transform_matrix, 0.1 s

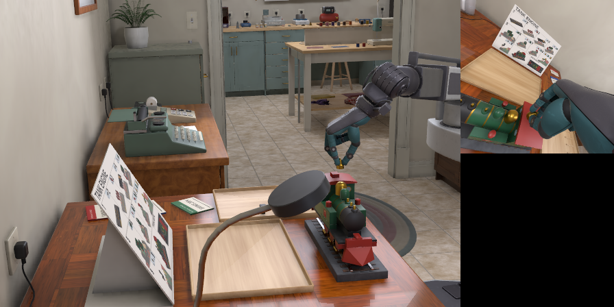R 623 330 227, 1 -2 -100, 92 -39 2, 2, tips 15 39 121, 24 56 121, 5 56 122, -8 29 65, -17 31 58. Base. Camera 1218 1713 659, -21 -94 -26, -97 23 -3
matrix: 0.389 0.921 0.009 0.623 0.921 -0.388 -0.024 0.330 -0.018 0.018 -1.000 0.227; gripper: 0.002; thumb: 0.015 0.039 0.121; index: 0.024 0.056 0.121; middle: 0.005 0.056 0.122; ring: -0.008 0.029 0.065; little: -0.017 0.031 0.058
base: 0.000 0.000 0.000

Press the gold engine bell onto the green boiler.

matrix: 0.231 0.973 0.019 0.631 0.973 -0.231 -0.014 0.379 -0.009 0.022 -1.000 0.223; gripper: 0.000; thumb: 0.016 0.049 0.117; index: 0.022 0.051 0.120; middle: 0.005 0.047 0.118; ring: -0.008 0.029 0.062; little: -0.016 0.031 0.058
